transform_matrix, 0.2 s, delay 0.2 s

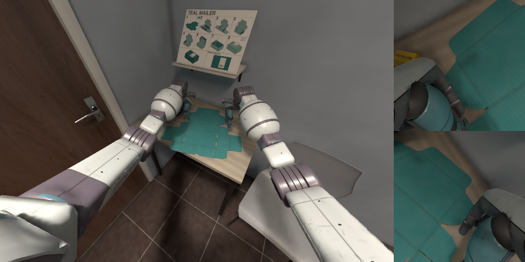R 914 29 852, -22 -3 -97, 93 29 -22, 35, tips 21 20 153, 22 96 154, 9 54 93. L 934 343 819, -35 3 -94, -94 -4 35, 0, tips 22 -46 153, 24 -70 155, 8 -54 92. Base. Head 18 44. Camera 205 24 1423, 69 22 -69, 30 -95 0
right matrix: -0.285 0.932 -0.223 0.914 0.958 0.285 -0.030 0.029 0.035 -0.222 -0.974 0.852; gripper: 0.035; thumb: 0.021 0.020 0.153; index: 0.022 0.096 0.154; middle: 0.009 0.054 0.093
left matrix: 0.023 -0.937 -0.350 0.934 -0.999 -0.036 0.031 0.343 -0.042 0.348 -0.936 0.819; gripper: 0.000; thumb: 0.022 -0.046 0.153; index: 0.024 -0.070 0.155; middle: 0.008 -0.054 0.092
base: 0.000 0.000 0.000
head: 0.306 0.764

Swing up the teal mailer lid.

right matrix: -0.288 0.933 -0.215 0.935 0.957 0.288 -0.029 0.038 0.034 -0.214 -0.976 0.823
left matrix: 0.024 -0.938 -0.346 0.934 -0.999 -0.037 0.031 0.344 -0.042 0.345 -0.938 0.819; thumb: 0.022 -0.044 0.154; index: 0.024 -0.072 0.155; middle: 0.008 -0.054 0.093
